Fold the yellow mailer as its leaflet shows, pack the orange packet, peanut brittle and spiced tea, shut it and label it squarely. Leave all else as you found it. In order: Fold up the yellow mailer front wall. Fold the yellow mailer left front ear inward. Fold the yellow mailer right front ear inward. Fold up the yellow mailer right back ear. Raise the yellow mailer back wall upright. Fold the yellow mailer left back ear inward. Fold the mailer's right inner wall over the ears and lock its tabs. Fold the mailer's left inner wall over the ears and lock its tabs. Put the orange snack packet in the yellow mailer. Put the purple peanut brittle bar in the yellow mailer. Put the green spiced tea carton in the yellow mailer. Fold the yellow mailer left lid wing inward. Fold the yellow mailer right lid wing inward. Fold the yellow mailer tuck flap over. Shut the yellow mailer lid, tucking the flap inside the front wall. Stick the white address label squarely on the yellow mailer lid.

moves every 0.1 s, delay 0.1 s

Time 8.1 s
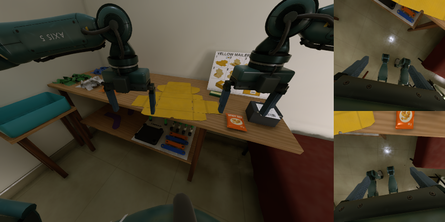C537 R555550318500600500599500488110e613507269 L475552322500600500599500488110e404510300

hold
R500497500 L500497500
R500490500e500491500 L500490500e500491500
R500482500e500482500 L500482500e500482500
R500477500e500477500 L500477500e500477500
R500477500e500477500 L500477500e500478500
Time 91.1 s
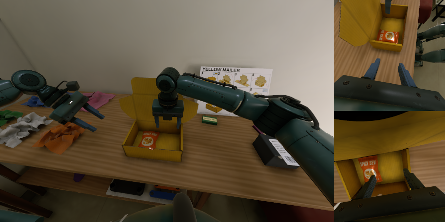C537 R504585337501599511600500494076e573544303 L434574333559580507488518402050e368539261

R560501497500498499500
R560500498500498499500
R560500499
R559501501499499500500
R559501504
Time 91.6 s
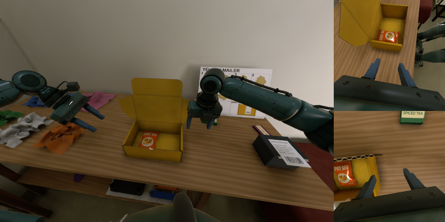C537 R536585336500599511600500497076e600546291 L434575333559580507488518402050e368539261

R559499507500498499500
R559499509e527497474
R559500511500499500500e523495476
R558501512500499500500
R557501512
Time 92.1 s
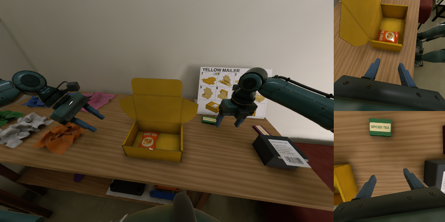C537 R572585341499599510600501500076e618545275 L434574333559581507488518402050e368539261

R557502512
R556505512501499499500
R554508512
R552510511
R551511511500499500500e502499496
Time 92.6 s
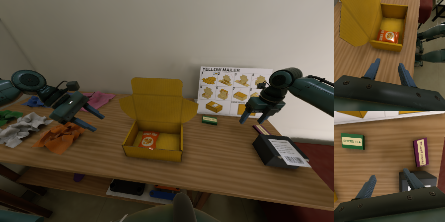C537 R599587346500599511600500502076e622545269 L434574333559580507488518402050e368539261

R550512511
R550512511500499499500
R550514511
R539510509
R518505504
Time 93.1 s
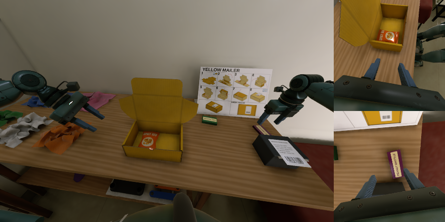C537 R626594352499600510600500503076e621546271 L434574333559581507488518402050e368539261

hold
hold
hold
hold
R498519500
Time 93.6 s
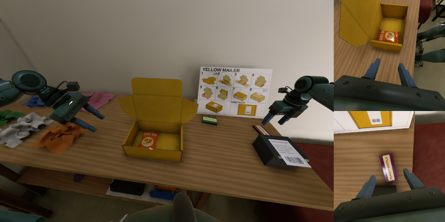C537 R631596353500599510600500503076e620546272 L434574333559581507488518402050e368539261

R498538499
R498541499500501500500
R499529500
R500518500
R500510500
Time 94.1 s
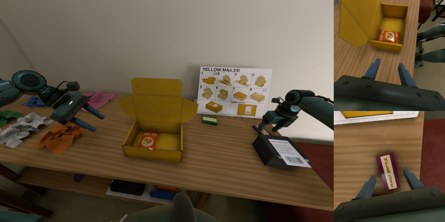C537 R630611352500599510600500502076e619553272 L434574333559581507488518402050e368539261

R500504500
hold
hold
R500500500500500500471
hold
hold
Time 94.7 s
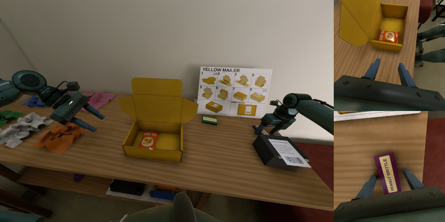C537 R630613352500599510600500502076e619554272 L434574333559581507488518402050e368539261

hold
hold
hold
R500498500
R500487500e502492500
